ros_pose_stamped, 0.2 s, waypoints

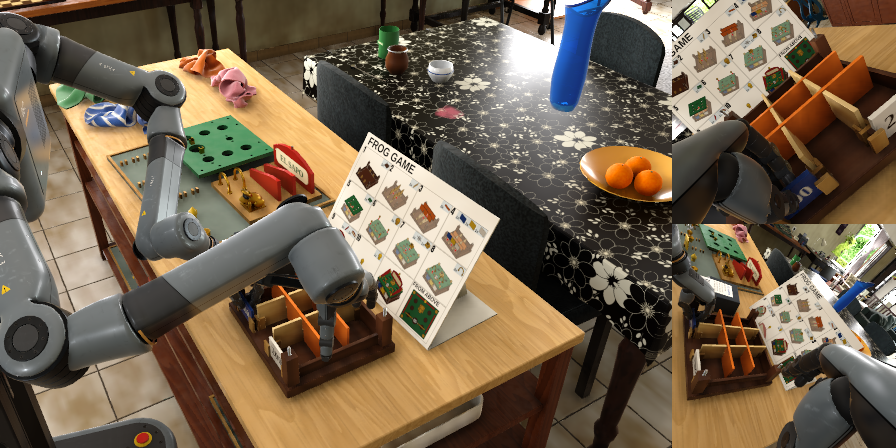R 536 -427 282, -1 1 -100, 56 83 0, 96, tips 17 -13 122, 29 106 123, 6 107 125, -18 107 121. L 439 -101 73, 1 1 -100, -99 -17 -1, 3, tips 17 -37 124, 24 -57 125, 6 -56 125, -14 -42 57. Base. Camera 326 -1125 983, 23 78 -58, 96 -29 -1
right_pose: {position: {x: 0.5363, y: -0.4271, z: 0.2823}, orientation: {x: -0.290, y: -0.957, z: -0.002, w: 0.006}}
right_gripper: {position: 0.0960}
right_thumb: {thumb_x: 0.0169, thumb_y: -0.0127, thumb_z: 0.1219}
right_index: {index_x: 0.0291, index_y: 0.1060, index_z: 0.1235}
right_middle: {middle_x: 0.0056, middle_y: 0.1070, middle_z: 0.1246}
right_ring: {ring_x: -0.0180, ring_y: 0.1069, ring_z: 0.1211}
left_pose: {position: {x: 0.4385, y: -0.1010, z: 0.0726}, orientation: {x: -0.763, y: 0.646, z: -0.002, w: 0.006}}
left_gripper: {position: 0.0026}
left_thumb: {thumb_x: 0.0166, thumb_y: -0.0373, thumb_z: 0.1235}
left_index: {index_x: 0.0244, index_y: -0.0568, index_z: 0.1245}
left_middle: {middle_x: 0.0056, middle_y: -0.0559, middle_z: 0.1247}
left_ring: {ring_x: -0.0135, ring_y: -0.0423, ring_z: 0.0566}
base: {forward: 0.0000, left: 0.0000, turn_left: 0.000}

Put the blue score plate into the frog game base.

right_pose: {position: {x: 0.5363, y: -0.4271, z: 0.2824}, orientation: {x: -0.290, y: -0.957, z: -0.002, w: 0.006}}
right_thumb: {thumb_x: 0.0168, thumb_y: -0.0127, thumb_z: 0.1219}
right_index: {index_x: 0.0291, index_y: 0.1059, index_z: 0.1235}
right_ring: {ring_x: -0.0180, ring_y: 0.1068, ring_z: 0.1211}
left_pose: {position: {x: 0.4390, y: -0.1002, z: 0.0804}, orientation: {x: -0.763, y: 0.646, z: -0.002, w: 0.006}}
left_gripper: {position: 0.0051}
left_thumb: {thumb_x: 0.0166, thumb_y: -0.0353, thumb_z: 0.1235}
left_index: {index_x: 0.0244, index_y: -0.0588, index_z: 0.1245}
left_middle: {middle_x: 0.0056, middle_y: -0.0579, middle_z: 0.1247}
left_ring: {ring_x: -0.0135, ring_y: -0.0410, ring_z: 0.0565}
base: {forward: 0.0000, left: 0.0001, turn_left: 0.000}
